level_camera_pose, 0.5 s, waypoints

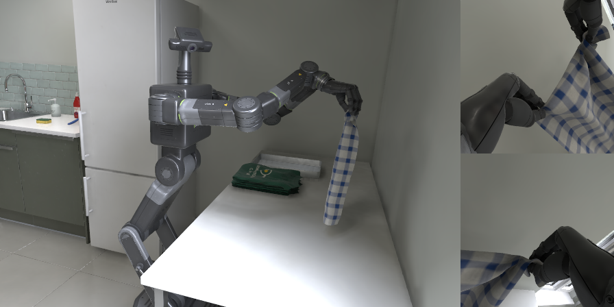R 446 149 1173, 38 88 -29, 70 -48 -53, 0, tips 15 36 125, 21 50 126, 3 51 127, -13 47 121, -27 49 109. L 507 175 1364, 31 88 -36, -57 47 67, 0, tips 14 -36 126, 21 -50 125, 3 -51 126, -12 -47 121, -28 -49 109. Base. Camera 1450, 1 26 96, 100 -4 0
R611537543538588471570452447000t500500500i500500500m500500500r500500500l500500500 L627544591531588464443547567000t500500500i500500500m500500500r500500500l500500500 B500500500

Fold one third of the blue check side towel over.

R611537543536588469567452443000t502521492i499488495m501493496l500501500 L627544590530588464444547568000t503477491i498511495m501506497l500499500
